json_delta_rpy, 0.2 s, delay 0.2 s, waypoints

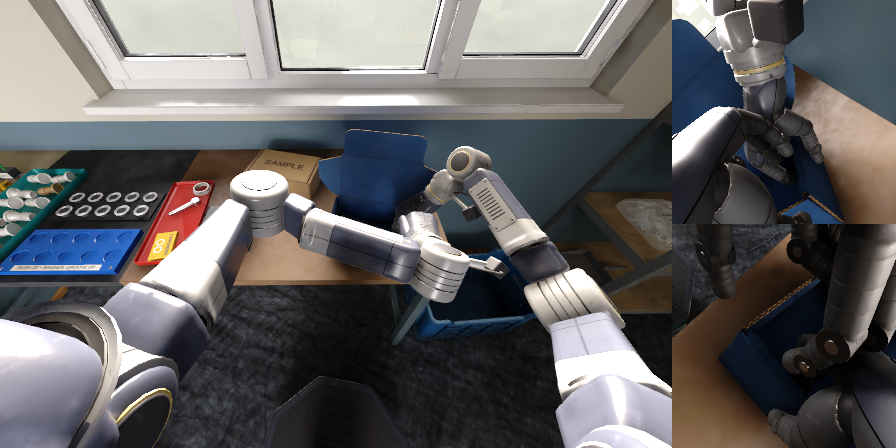R 545 -120 36, 4 -15 -99, -26 95 -16, 5, tips 14 37 122, 22 59 124, 4 55 121, -11 43 55, -22 42 51. L 473 -118 105, 31 0 -95, -95 1 -31, 52, tips 14 -13 124, 24 -80 125, 6 -80 126, -10 -40 66, -21 -39 59. Base. Head 10 50. Camera 108 12 575, 63 11 -77, 17 -99 0

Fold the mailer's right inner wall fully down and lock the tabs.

{"right": {"position": {"x": -0.1, "y": 0.6, "z": -5.7}, "rotation": {"roll": -0.1, "pitch": 0.0, "yaw": 0.2}, "grip": 0.00, "thumb": {"thumb_x": 0.4, "thumb_y": 31.0, "thumb_z": -16.0}, "index": {"index_x": -1.0, "index_y": -15.5, "index_z": -6.8}, "middle": {"middle_x": 0.5, "middle_y": -9.4, "middle_z": -5.3}, "ring": {"ring_x": -0.1, "ring_y": -0.3, "ring_z": 0.0}, "little": {"little_x": 0.6, "little_y": 0.1, "little_z": 0.0}}, "left": {"position": {"x": 0.5, "y": 2.6, "z": -2.8}, "rotation": {"roll": 0.0, "pitch": 0.1, "yaw": -0.2}, "thumb": {"thumb_x": 0.1, "thumb_y": -0.1, "thumb_z": 0.0}, "middle": {"middle_x": -0.3, "middle_y": -1.2, "middle_z": 0.2}, "ring": {"ring_x": -0.4, "ring_y": 0.7, "ring_z": 0.0}, "little": {"little_x": -0.6, "little_y": -0.9, "little_z": -0.6}}, "base": {"forward": -0.1, "left": 0.1, "turn_left": 0.1}, "head": {"pan": -0.1, "tilt": 0.0}}
